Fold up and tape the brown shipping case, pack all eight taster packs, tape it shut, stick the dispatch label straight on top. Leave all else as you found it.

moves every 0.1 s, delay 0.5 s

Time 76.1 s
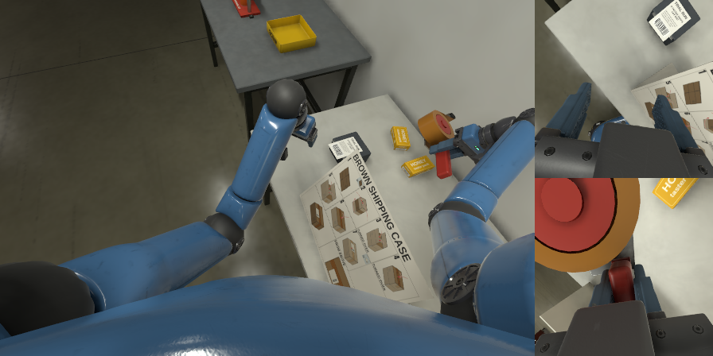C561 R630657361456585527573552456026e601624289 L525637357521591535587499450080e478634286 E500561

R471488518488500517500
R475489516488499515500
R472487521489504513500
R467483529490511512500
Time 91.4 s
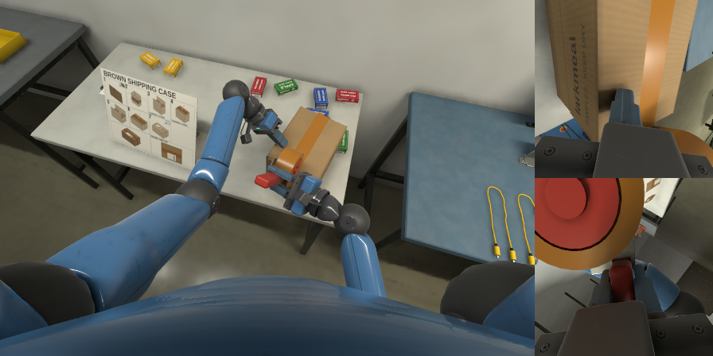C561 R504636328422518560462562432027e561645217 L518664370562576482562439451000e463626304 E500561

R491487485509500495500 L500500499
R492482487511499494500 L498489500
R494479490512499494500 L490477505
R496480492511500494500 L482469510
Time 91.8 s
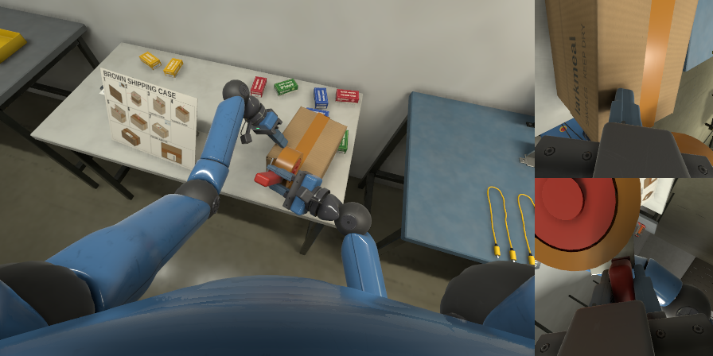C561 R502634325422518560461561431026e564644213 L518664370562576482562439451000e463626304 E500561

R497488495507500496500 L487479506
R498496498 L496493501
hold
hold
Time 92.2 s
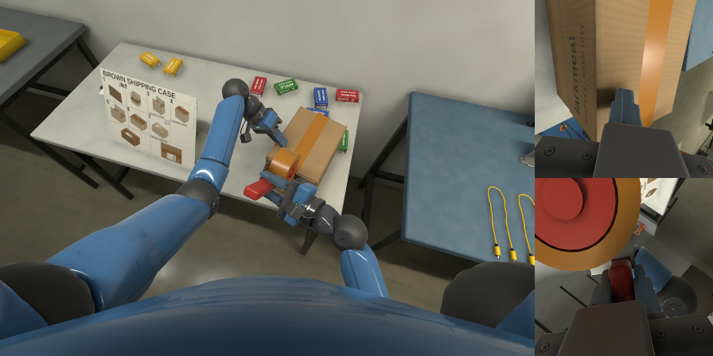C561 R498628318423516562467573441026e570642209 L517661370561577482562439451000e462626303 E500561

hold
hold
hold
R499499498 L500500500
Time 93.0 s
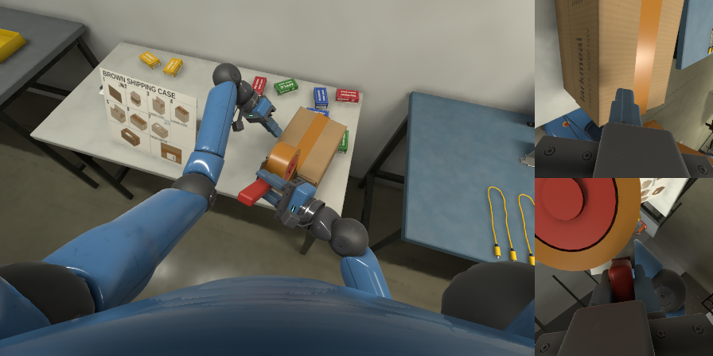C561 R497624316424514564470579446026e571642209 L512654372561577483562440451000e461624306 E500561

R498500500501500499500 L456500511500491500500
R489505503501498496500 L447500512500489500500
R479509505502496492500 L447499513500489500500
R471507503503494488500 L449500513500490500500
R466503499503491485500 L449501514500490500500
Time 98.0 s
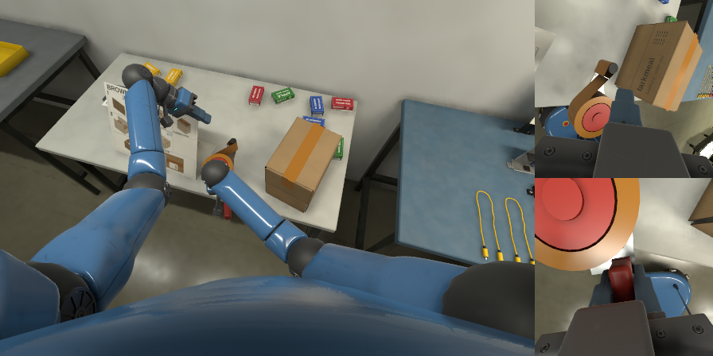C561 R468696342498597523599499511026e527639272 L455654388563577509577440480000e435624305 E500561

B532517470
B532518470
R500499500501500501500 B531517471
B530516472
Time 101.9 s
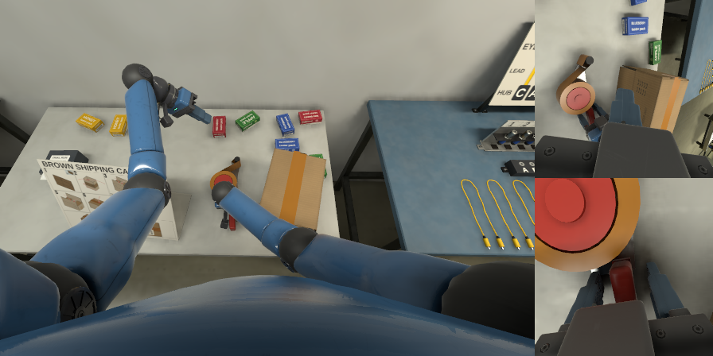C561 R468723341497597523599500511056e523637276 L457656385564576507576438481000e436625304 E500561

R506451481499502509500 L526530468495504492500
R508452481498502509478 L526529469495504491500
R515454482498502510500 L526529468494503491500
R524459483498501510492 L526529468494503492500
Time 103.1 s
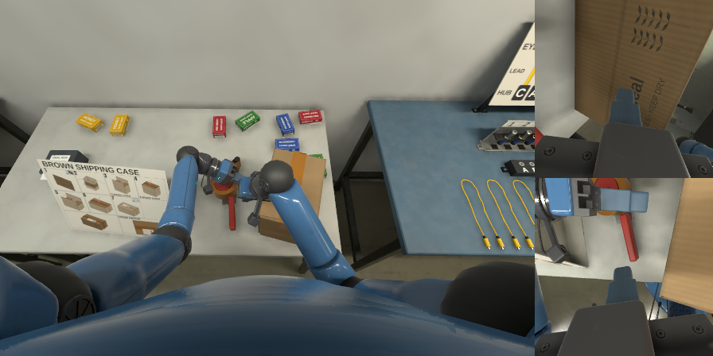C561 R491668323459589519591541503000e553649250 L491694345586547481546412489000e446642281 E500561

R551499493498502510500
R551499494499502509500
R551499494500502509500
R551499495500503509500
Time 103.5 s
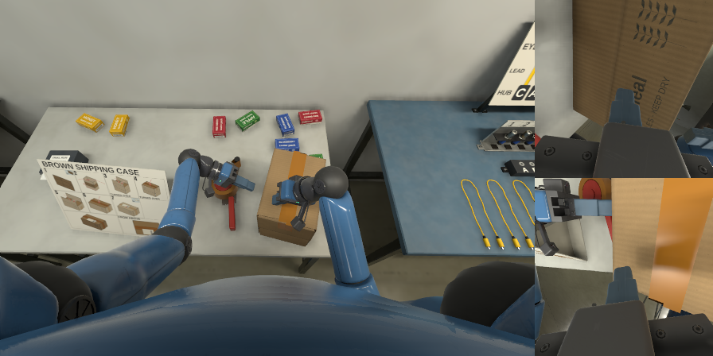C561 R514668320446582519584555500000e558649236 L491694345586547480546412490000e446642281 E500561

R552500497503507508500
R551503500507511507500
R544515505504509507500
R534528511499503508500
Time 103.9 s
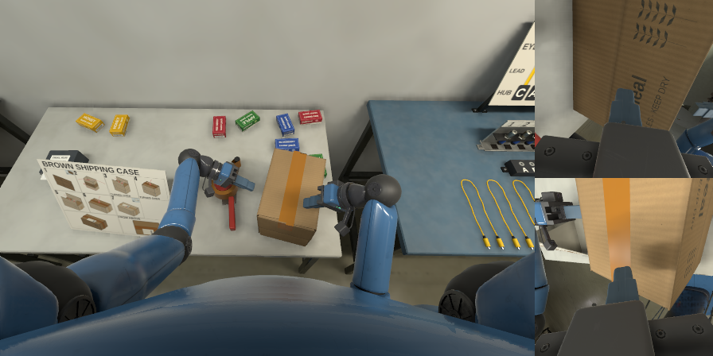C561 R537667318435573520574567497000e554649233 L491694345586547480546412489000e446642281 E500561

R516537517495496511500
R499542521492492513500
R490543523493494512500
R489541523497498510500
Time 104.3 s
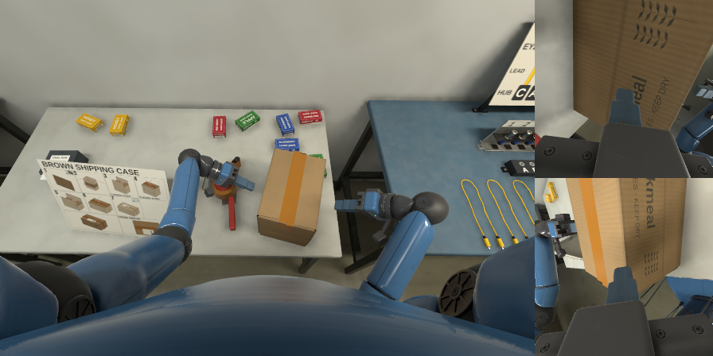C561 R558670318429563532565576493000e552649237 L491694345586547481546412489000e446642281 E500561

R493525514499500505500
R498508504 L500499499
R500501499
hold
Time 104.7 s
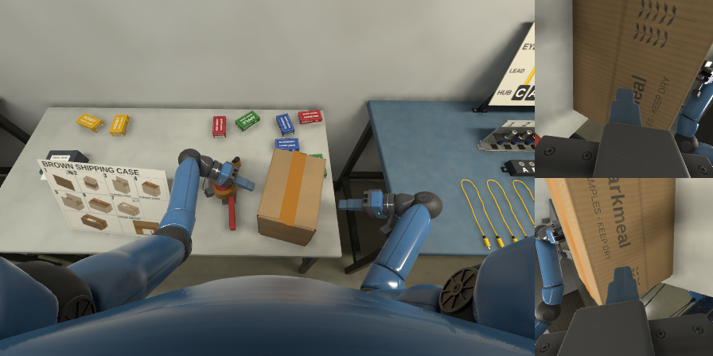C561 R559690327415549520548587490000e562649250 L491694345586547480546412490000e446642280 E500561

hold
hold
L500500501
L500500502
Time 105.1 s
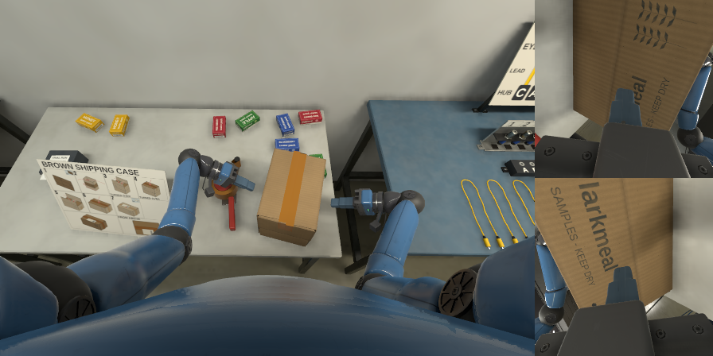C561 R558694330414547520546588490000e564649255 L491694345586547480546412490000e446642281 E500561

R501499500
hold
R500500500
hold
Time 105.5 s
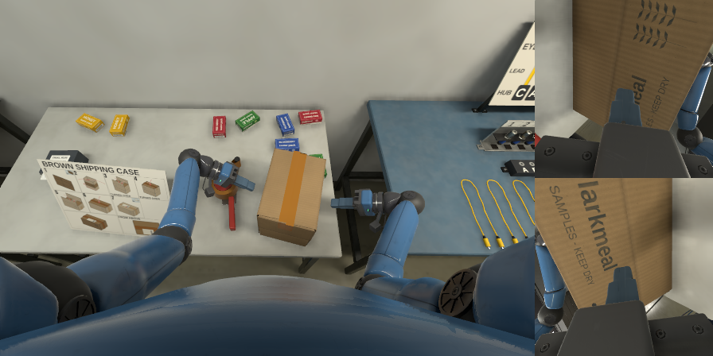C561 R558694330414547520546588489000e564649254 L491694345586547480546412490000e446642281 E500561

R492505502 L508505499
R477516506 L524516496
R471520507 L531519493
R478511505500501501500 L524510495
R487502502 L513503497
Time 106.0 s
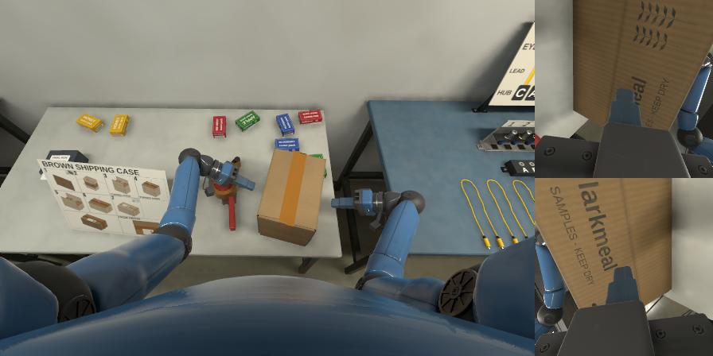C561 R559694330414547520546588489000e564649254 L491694346586547480546412490000e446641281 E500561

L505500498
R495497500 L505497498
R495491501 L505491498
R495484500496500504500 L505484497495501497500
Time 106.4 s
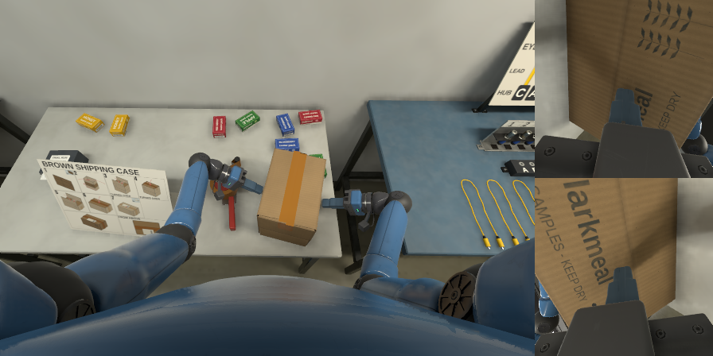C561 R549701332414547520546588489000e563649254 L501700344586547480546412490000e450641281 E500561

R494478500488500513500 L506478497484500493500
R494475501482502520500 L506475498475498491500
R494476501479503522500 L506476499472497490500
R494479501478504521500 L506479498471496491500
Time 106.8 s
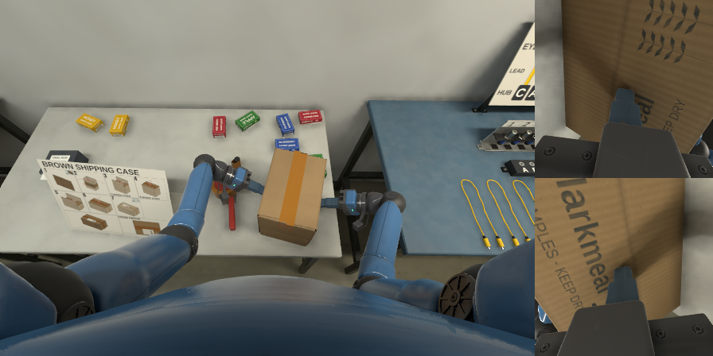C561 R549700333414547521546588489000e562649253 L502699344586547481546412490000e450642280 E500561

R494482500478506520500 L506481497471495492500
R494485499478507519500 L506484496471493493500
R494488499478508518500 L506489496472492494500
R494492500477508516500 L506493497472492495500
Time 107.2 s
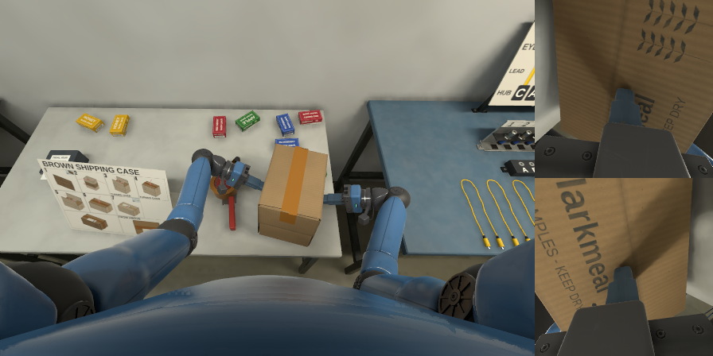C561 R548689333405529514522591466000e565648258 L502689344591529471536409520000e449638288 E500561

R494497500476507513500 L506497498472492498500
R494500501475507511500 L505500498473493501500
R494501501475506510500 L505501498474494502500
R495500500475506509500 L505501497474495503500
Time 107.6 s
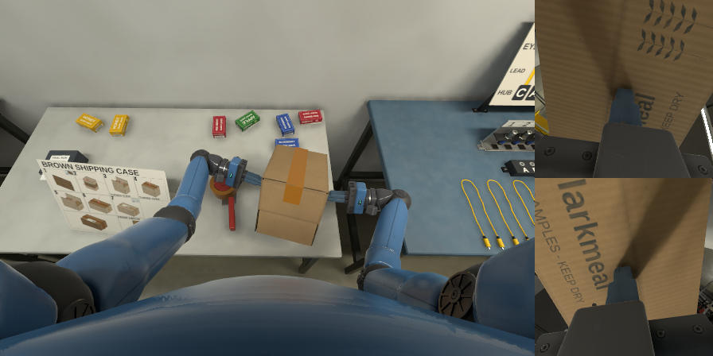C561 R548683333402509517496579439000e566648259 L502682343596509472524421556000e448636291 E500561

R495501499475506508500 L505501497473494504500
R495501500475506508500 L505501498474494504500
R495501500474506507500 L505501498474494504500
R495501501474506506500 L505501498474494505500
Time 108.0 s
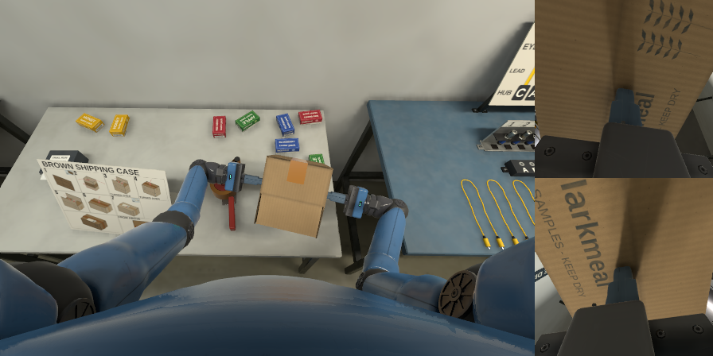C561 R548682333404498527475549417000e565648256 L502681344598498482515451586000e447639286 E500561

R495502500475505506500 L505502498475495506500
R495502500475505506500 L505502498475496507500
R495501500474504505500 L505501498474496507500
R495501500474504504500 L505501498474496507500
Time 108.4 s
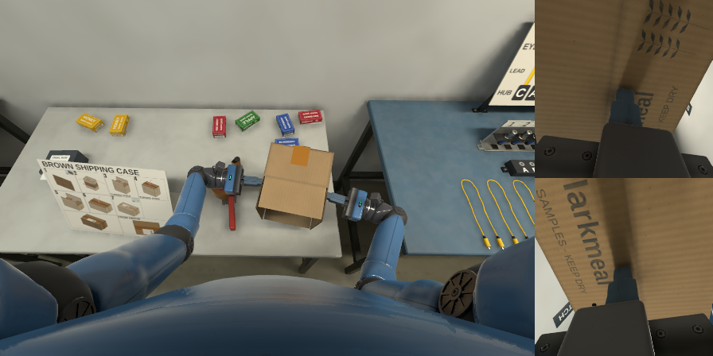C561 R548682333407499537463511408000e561649250 L502682344600499491508489599000e447643278 E500561

R496501501474504504500 L505501498475496507500
R495501501474503504500 L504502498475497508500
R495503500474503504500 L504503498475497508500
R496506500474504502500 L505505498475496509500
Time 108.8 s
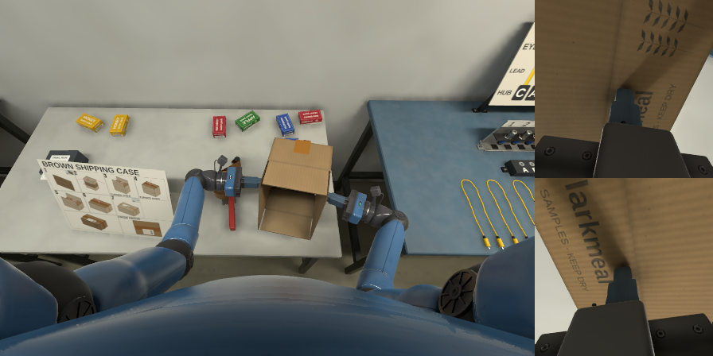C561 R548683333410507543457472414000e558650246 L502683344600507498500528596000e447645271 E500561

R496509500473505500500 L505509498476496512500
R496513500473505499500 L504513498476495514500
R496517500472505497500 L504516498477495515500
R496519500472504496500 L504520498477496515500
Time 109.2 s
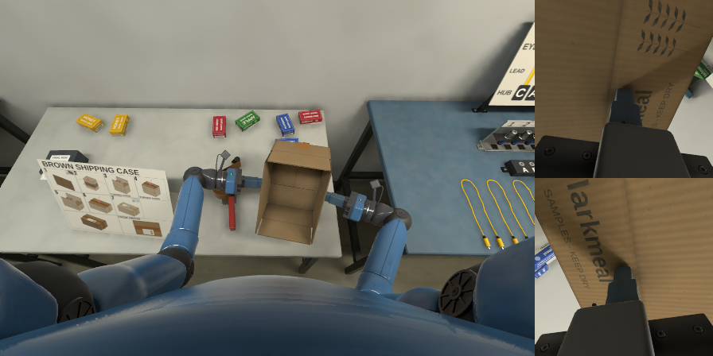C561 R548683333412519543455438435000e557650244 L502684344598519499489562578000e448646269 E500561

R495522500472503496500 L504523499477497516500
R496524501474502496500 L504524499479498515500
R496523501479501497500 L505522499483499512500
R496520500486500498500 L505519498488500508500
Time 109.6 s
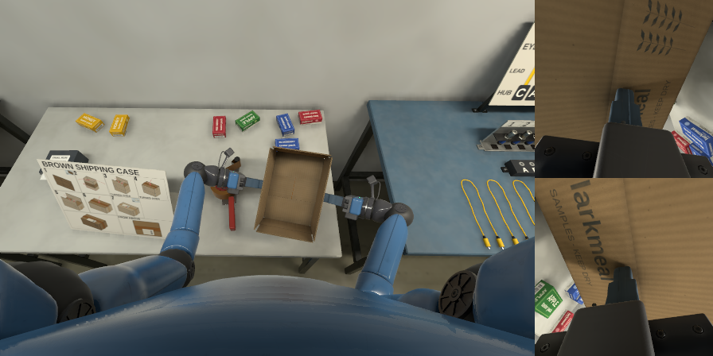C561 R548688333415536538451418470000e557650244 L502688343593537496470582549000e449646269 E500561

R495515499 L505515497
R495509499 L505510497
R495504499 L504504497499501500500
hold
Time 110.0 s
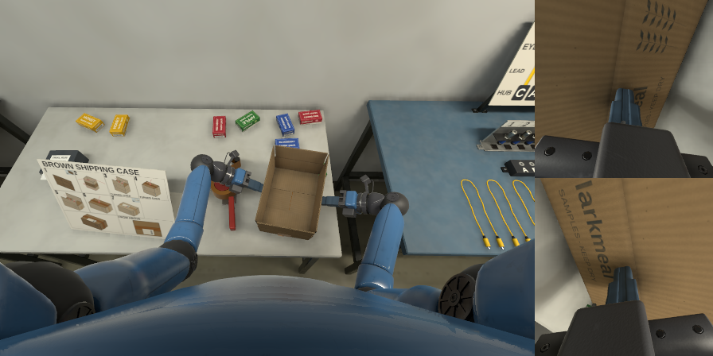C561 R549698333420555524445417506000e560649250 L501698344583554486449584519000e450644276 E500561

L505500498500500500500
hold
hold
R507495498 L493494501
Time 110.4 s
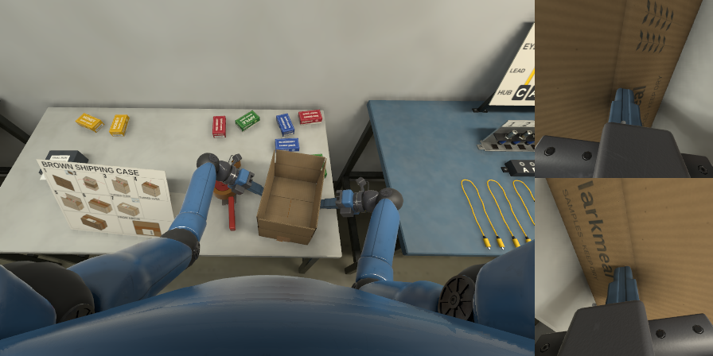C561 R549704333421558519444418513000e561649252 L501704344580558481444582513000e451642280 E500561

R521490495500501501500 L480488501500501499515
R533492495500506500500 L467483490503507502500
R538497496500511500500 L461479475506513506530
R540499496500513500500 L459477469508514507500
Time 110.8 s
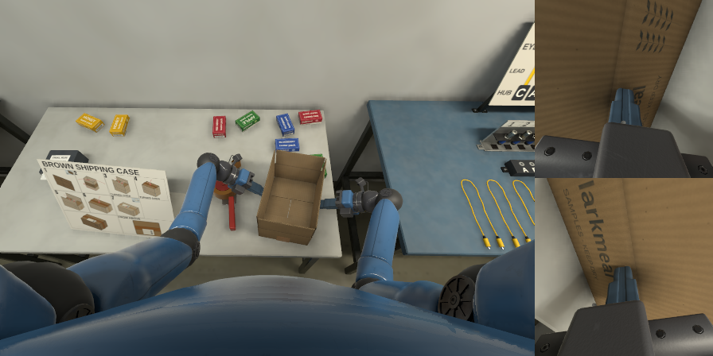C561 R549704333421558519444418513000e561649252 L501704344579558481443581513000e451642279 E500561

R539500497500512500500 L459478469510512508525
R524500498500507500500 L460480473515507509500
L462481476521502510516
R500500500 L460481476524501512500
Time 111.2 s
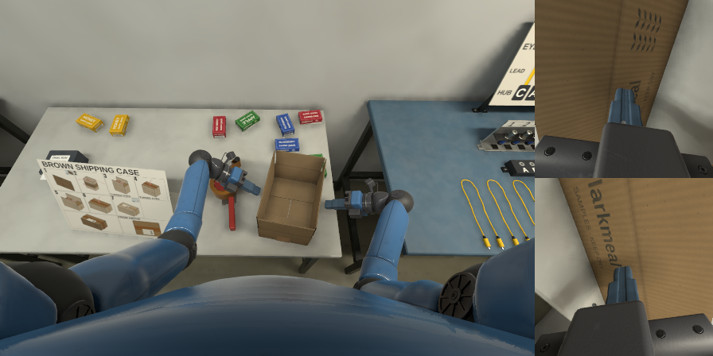C561 R559701331422557524445418517000e563649251 L491698341576561478443579520013e448644274 E500561

L458480476524503514516
L455481476523506517500
L452483477521509520506
L449486479517513523500
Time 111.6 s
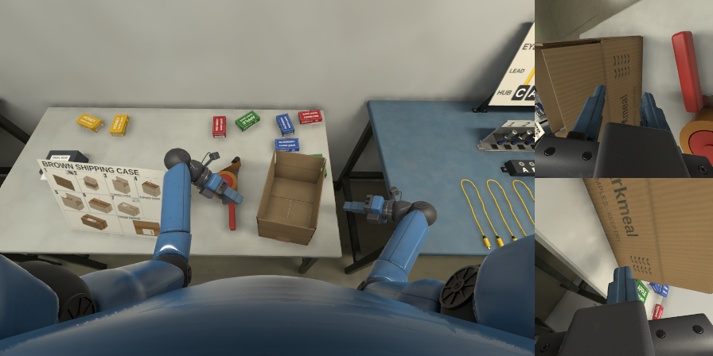C561 R572701330425557535448418524000e564649252 L473689329564575483437564543052e447649257 E500561

L446489481513515526500
L444491482507517528500
L443493482501519528500
L442493482497519526500
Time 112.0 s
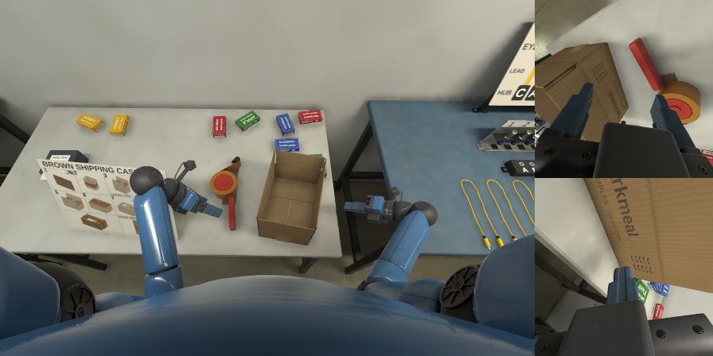C561 R572701330426557534448418524000e564649252 L451679317542590513430523567080e451649237 E500561

L442493481493518524500
L442493481491517522500
L443493481489516519500
L445492481488515515500
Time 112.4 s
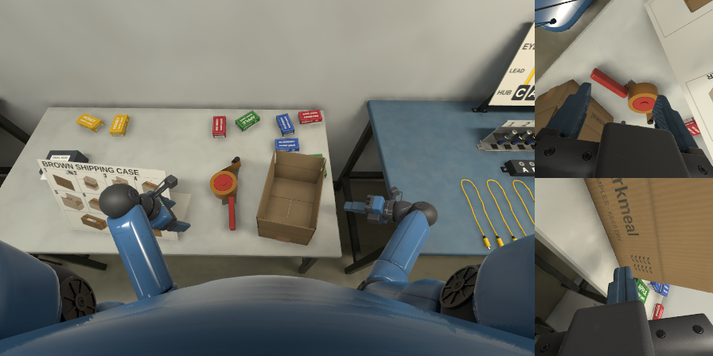C561 R572701330426557534448418524000e564649252 L426675309508598518448488585080e455649232 E500561

L445491482489514511500
L445491484490513508500
L445491486490512505500
L446490489492512503500
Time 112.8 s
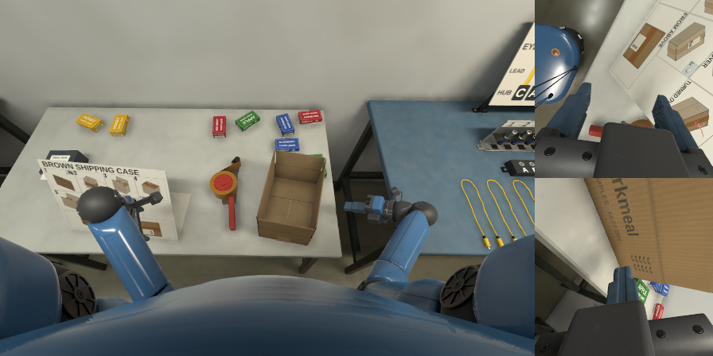C561 R572701330426557534448418524000e564649252 L401672300480598508477487596080e454649236 E500561

L446488492494512501500
L446487495496512500500
L446487497497512499500
L447487499499513498500
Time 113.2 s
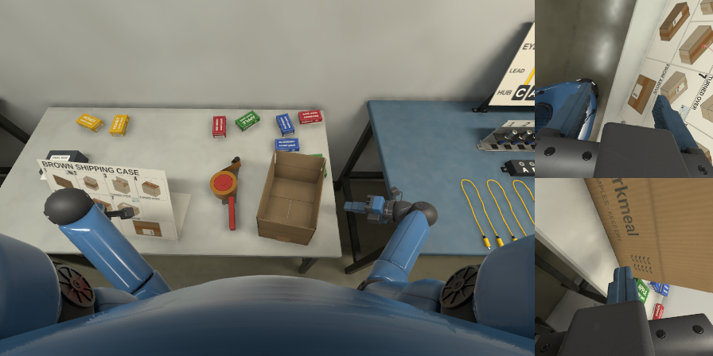C561 R572701330426557534448418524000e564649252 L380669294470595500495499600080e447650246 E500561

L447486499501514498500
L446485500503514501500
L446485500506514505500
L446485500507515507500
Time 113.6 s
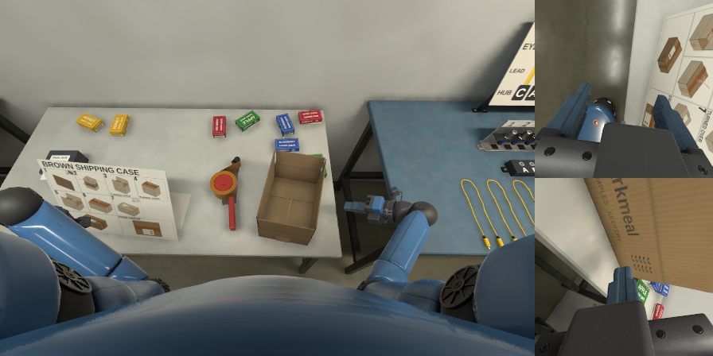C561 R572701330426557534448418524000e564649252 L357664291469595498514506599080e430647255 E500561

L448485501507515508500
L465490501505510506500
L486496500
hold
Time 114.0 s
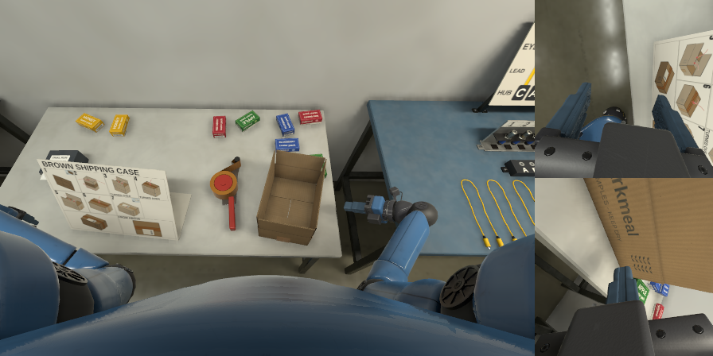C561 R572701330426557534448418524000e564649252 L333658291471595507534504594080e412640259 E500561

hold
R501500500
hold
hold
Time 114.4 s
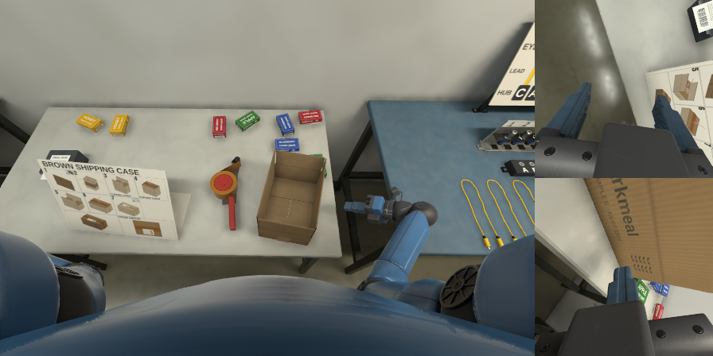C561 R572701330426557534448418524000e564649252 L315653291465592520550500586080e403636258 E500561

R499499499
hold
hold
hold
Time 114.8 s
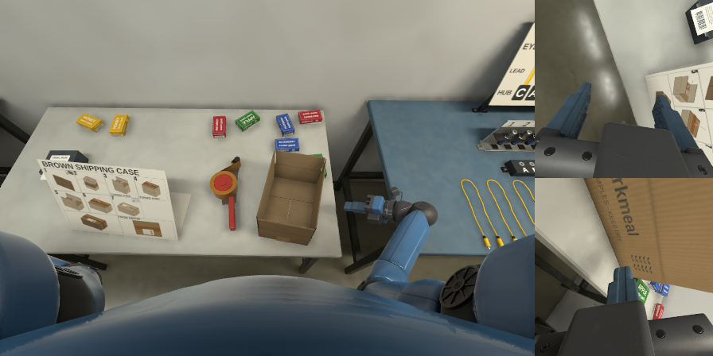C561 R572701330426557534448418524000e564649252 L315653291465591520550500587080e403636258 E500561

B501500498
B502501493
B502503484
B503504474
